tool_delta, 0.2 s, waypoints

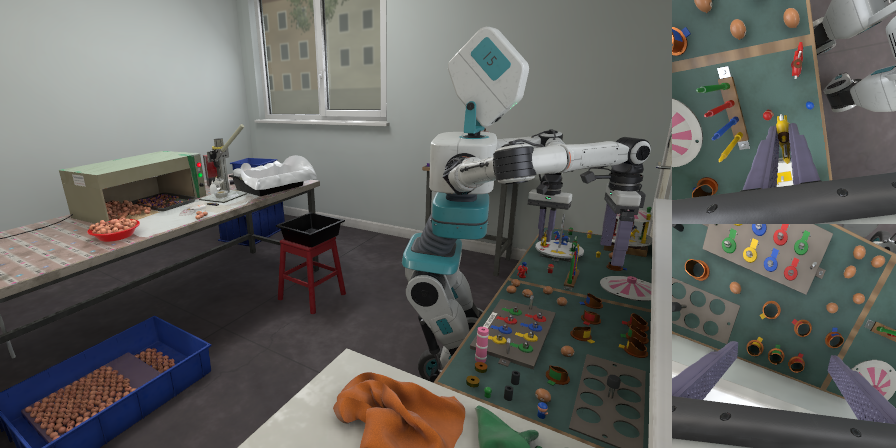R 699 446 993, 0 100 0, 37 0 93, 128. L 725 559 1382, 0 100 -1, -79 0 62, 15. Base. Camera 1448, -1 33 95, 100 4 0

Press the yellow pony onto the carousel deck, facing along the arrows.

R500500500 L468512500499499542485 B500500500
